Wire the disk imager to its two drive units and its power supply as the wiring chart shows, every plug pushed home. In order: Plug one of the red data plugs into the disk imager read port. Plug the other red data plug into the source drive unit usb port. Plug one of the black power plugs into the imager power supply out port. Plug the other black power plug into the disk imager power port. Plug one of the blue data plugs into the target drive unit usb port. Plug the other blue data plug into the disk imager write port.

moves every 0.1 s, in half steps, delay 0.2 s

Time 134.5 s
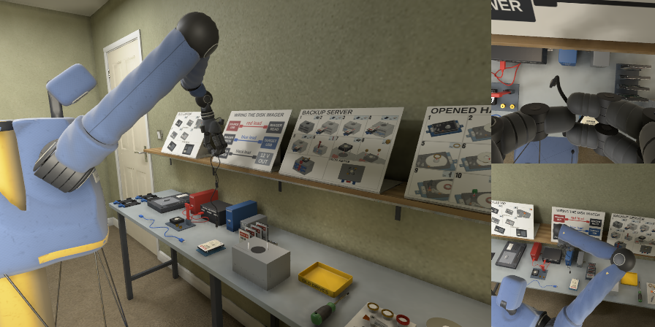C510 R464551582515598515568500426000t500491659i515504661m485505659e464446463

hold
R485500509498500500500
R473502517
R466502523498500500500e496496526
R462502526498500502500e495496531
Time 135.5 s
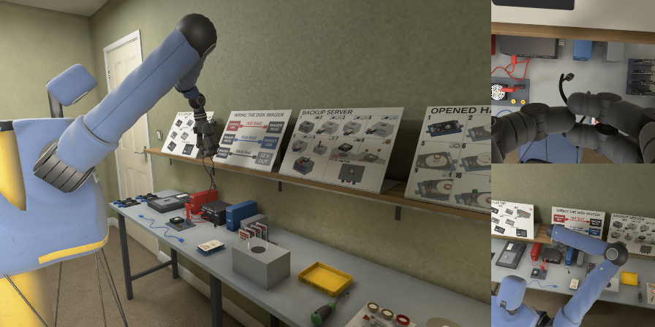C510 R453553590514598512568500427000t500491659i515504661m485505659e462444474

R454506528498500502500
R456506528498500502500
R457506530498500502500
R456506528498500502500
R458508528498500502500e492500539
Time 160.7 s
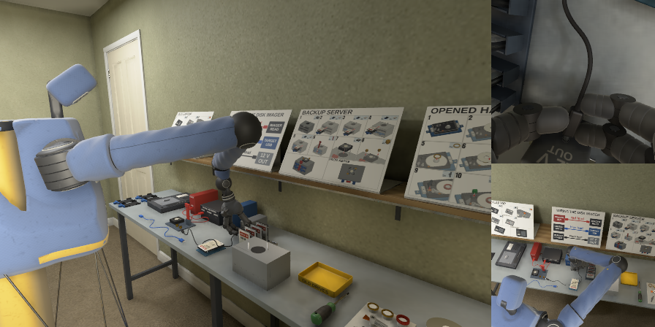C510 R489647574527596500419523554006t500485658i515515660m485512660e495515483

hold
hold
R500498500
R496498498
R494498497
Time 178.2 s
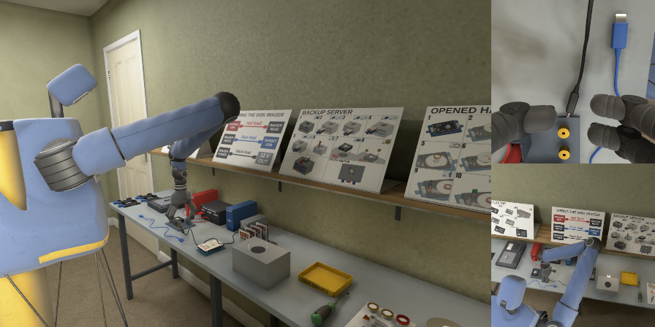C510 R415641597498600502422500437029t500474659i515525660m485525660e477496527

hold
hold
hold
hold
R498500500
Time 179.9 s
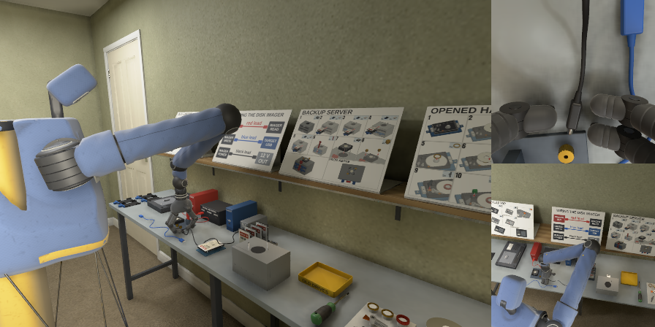C510 R414653599498600503416500445029t500474659i515525660m485525660e478507531

R498508500t500504500i500496501m500495500e498506504
Re502512500
R500508500500500500500
Rt500503501i500497502m500496501
Ri500497502m500496501
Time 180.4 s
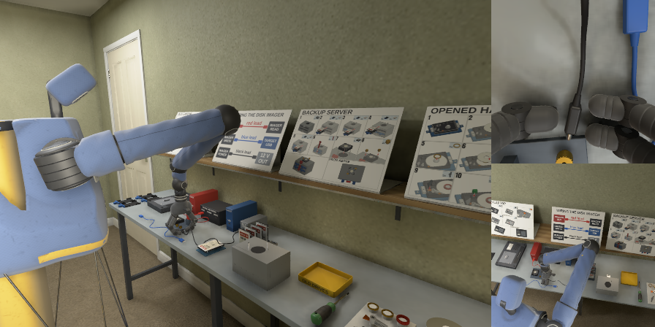C510 R414655599498600503416500445023t500476658i515522658m485522659e478508532

Rt500502501i500497502m500496501
R498508500t500503501i500497502m500496501
Rt500503501i500497502m500495501
Rt500503500i500497501
Rt500503500i500496501m500495500
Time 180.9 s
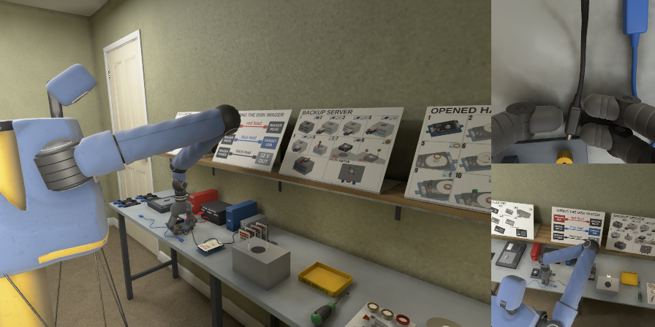C510 R414655598498600503416500445016t500480658i515519659m485517660e478508532

Rt500503501i500496501m500495500
Rt500498501i500501501m500495500
Rm500499500
Rt500501499i500499500m500498499
Rt500505498i500497499m500496498
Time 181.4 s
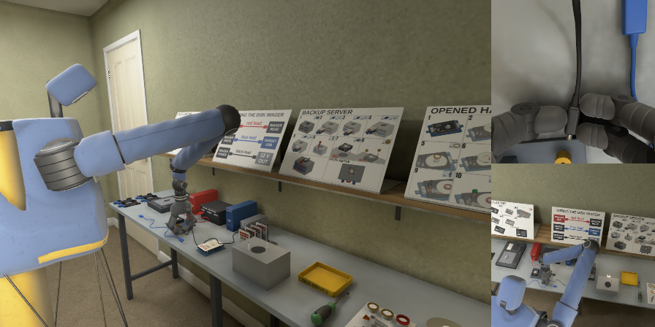C510 R414655598498600503417500445009t500483658i515515659m485514660e478508532

Rt500507497i500495499m500494498
Rt500506498
hold
hold
R500496502
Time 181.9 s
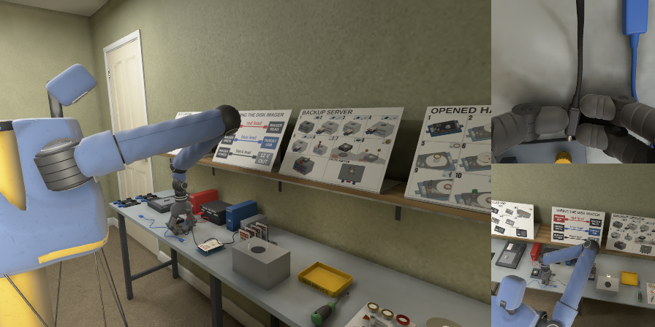C510 R414655598498600503417500445007t500484657i515515658m485513659e478508532

R500482502
R498462502500502500500
R498444500t500506497i500494498
R498434500500502500500e494450482
R500428502500502500500
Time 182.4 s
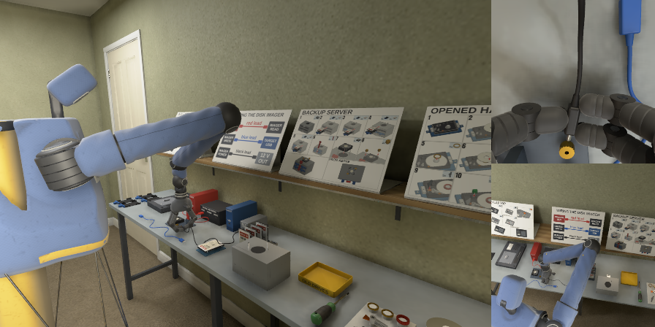C510 R414649599498600503416500446007t500484657i515515659m485512659e478506531

R500426500500502500500
R500428500500504500500
R500430502
R500428502498502500500e490450477
R506428501498508500500e491450471
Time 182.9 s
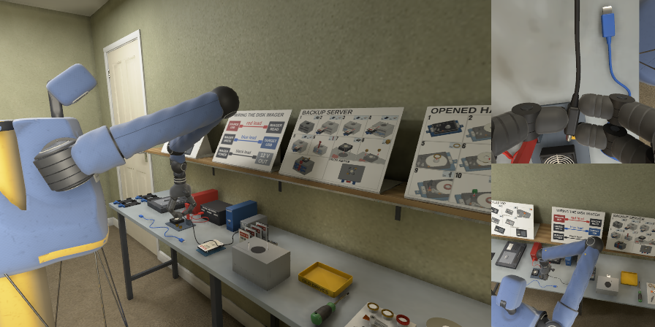C510 R415630598499600504415501448007t500484657i515514659m485512659e477491524

R512440503500518500500e499468468
R529488505500536502500e514508475
R543540508500554504500e529548483
R547566508502560504500
R539562508502562502500
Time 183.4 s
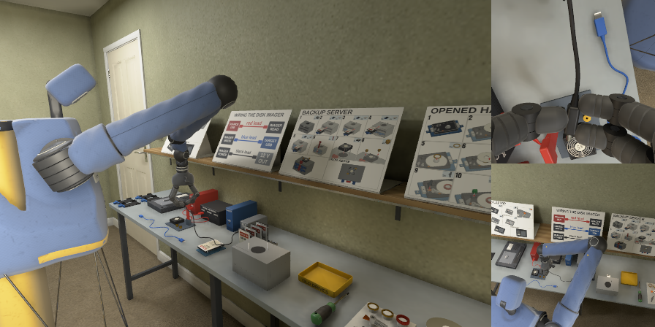C510 R420619599498600504406500467007t500484657i515514659m485512659e476482517

R519532512502564502500
R502494518504562502500e509518493
R499456534504560504500e498492498
R507432554502554504500
R524432568502546504500
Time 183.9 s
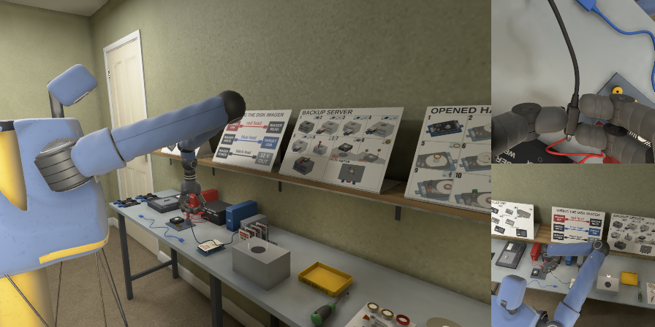C510 R427627603498600508404496527007t500484657i515514659m485512659e482496515

R537450571502538504500
R538478565502530502500
R529506554500524502500e495518529
R515532531500514500500e500528522
R503550510502506498500e507538513
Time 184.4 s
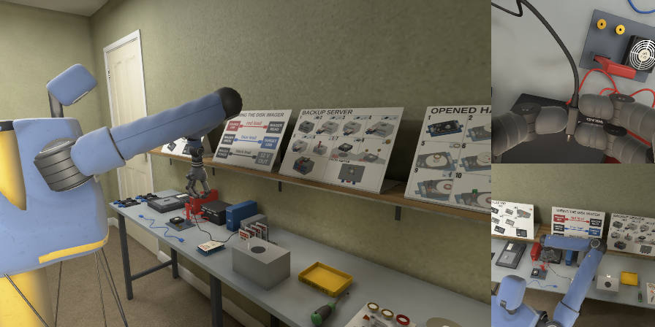C510 R435615621498599510421492561007t500484657i515514659m485512659e480493519

R496558500e509542511
R496556498e509540509
R496556500500502500500e507542511
R498556500e507542509
R498556500e507544509
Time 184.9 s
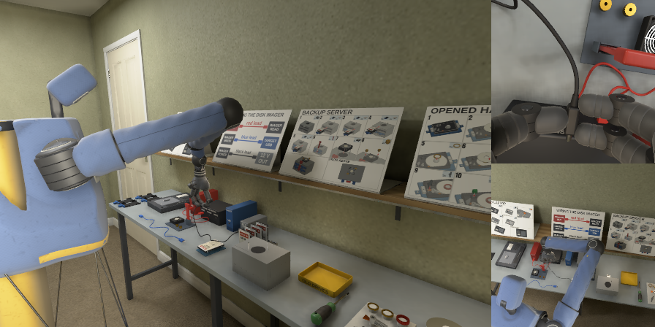C510 R437630624499599510424492565007t500484657i515514659m485512659e480501524

R498552500502502500500e507542507
R498546500e505538508
R498536500e504530504
R496518500
hold
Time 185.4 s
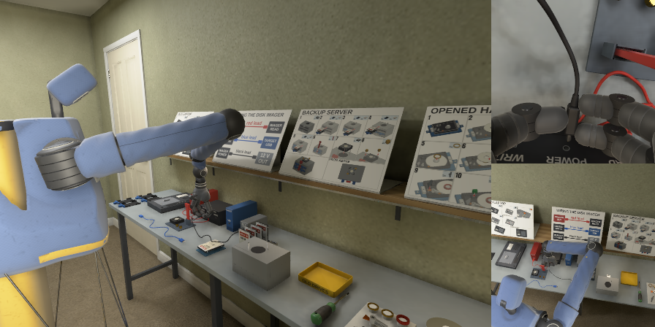C510 R437645624498599510426492566007t500484657i515514659m485512659e482512527

R498498500
hold
Ri500494497m500495498
R503498508500502500500
R509496513498504500500
R509496511
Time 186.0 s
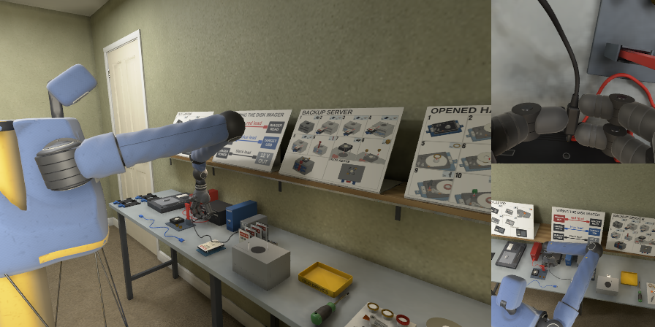C510 R437646624498599511426492566007t500484657i515514659m485512660e482514527

R505498510
R505498508
R505498506
R505498506
R503498508
